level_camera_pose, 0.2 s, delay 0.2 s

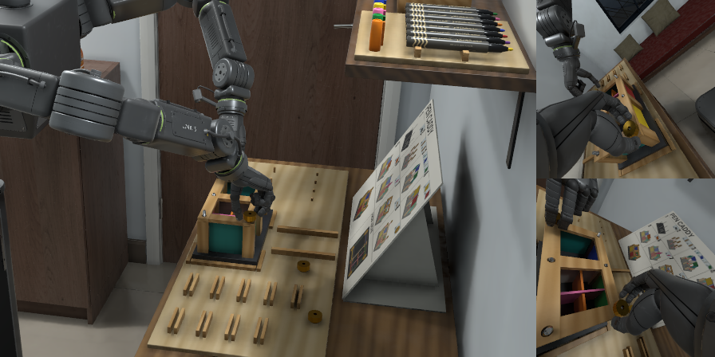R -7 747 1368, -1 100 -1, 83 1 56, 31, tips 12 17 104, 20 61 105, 5 61 105, -8 33 53, -18 33 47. L -67 747 1559, 0 100 1, 2 -1 100, 30, tips 14 -18 104, 20 -61 105, 5 -61 105, -8 -34 51, -18 -33 47. Base. Camera 868, 2 44 90, 100 -4 0
R498687592499600499583501556031t500500500i500500500m500500500r500500500l500500500 L483687640500600501502499600030t500500500i500500500m500500500r500500500l500500500 B500500500

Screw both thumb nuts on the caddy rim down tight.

R499687592500600499565501576031m500499500r499500502l500500501 L483687640500600501479499598031t499500500r500500504l500500502
